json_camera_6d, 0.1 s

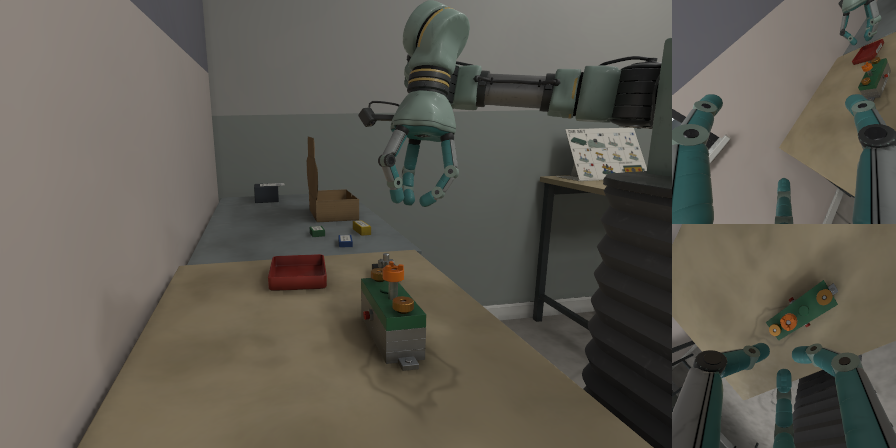R 112 -40 646, -14 99 3, 82 10 56, 27, tips 0 -27 145, 16 10 144, -16 10 144. L 272 -42 209, -89 2 46, 46 0 89, 142, tips 0 82 147, 71 -41 147, -71 -41 147. Base. Camera 337, -2 -97 -23
{"right": {"position": [0.112, -0.040, 0.646], "rotation": [-0.552, -0.100, 0.828, 0.822, 0.101, 0.561], "gripper": 0.027, "thumb": [0.000, -0.027, 0.145], "index": [0.016, 0.010, 0.144], "middle": [-0.016, 0.010, 0.144]}, "left": {"position": [0.272, -0.042, 0.209], "rotation": [-0.018, -1.000, 0.011, 0.461, 0.001, 0.888], "gripper": 0.142, "thumb": [0.000, 0.082, 0.147], "index": [0.071, -0.041, 0.147], "middle": [-0.071, -0.041, 0.147]}, "base": [0.000, 0.000, 0.000]}

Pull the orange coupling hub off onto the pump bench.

{"right": {"position": [0.093, -0.018, 0.645], "rotation": [-0.254, -0.168, 0.953, 0.967, -0.012, 0.256], "gripper": 0.039, "thumb": [0.000, -0.029, 0.146], "index": [0.025, 0.015, 0.147], "middle": [-0.025, 0.015, 0.147]}, "left": {"position": [0.272, -0.042, 0.209], "rotation": [-0.018, -1.000, 0.010, 0.461, 0.001, 0.887], "gripper": 0.142, "thumb": [0.000, 0.082, 0.147], "index": [0.071, -0.041, 0.147], "middle": [-0.071, -0.041, 0.147]}, "base": [0.000, 0.000, 0.000]}
